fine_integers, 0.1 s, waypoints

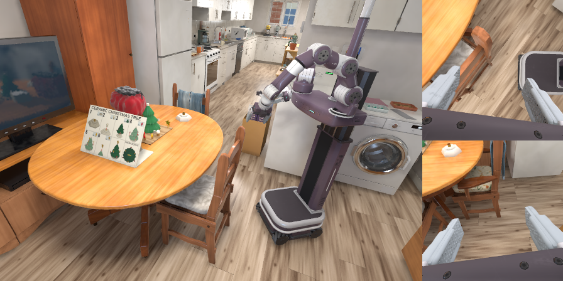R 88 -469 221, 70 -50 -51, -53 -84 10, 94. L 484 32 287, 2 -44 -90, -99 14 -9, 94. Base. Camera 1059 1118 822, -24 -83 -50, -97 24 6
8761,-46854,22072,23748,-6117,13071,9400,48408,3202,28720,18240,-21434,5217,9400,0,0,0

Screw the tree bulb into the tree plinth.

8772,-46870,22065,23737,-6107,13066,9400,48419,3174,28708,18291,-21335,5016,9400,1555,-8875,1746
